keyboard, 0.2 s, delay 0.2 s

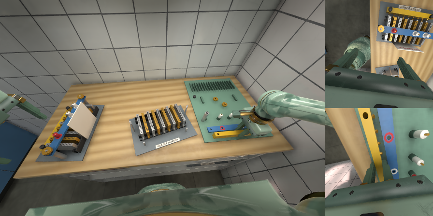R 367 474 222, 1 100 -1, -10 1 100, 20. L -363 268 115, 0 100 1, 8 -1 100, 110. Base. Camera 516, 0 79 61, 100 0 0

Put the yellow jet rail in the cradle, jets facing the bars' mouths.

R> a13 r25 x19
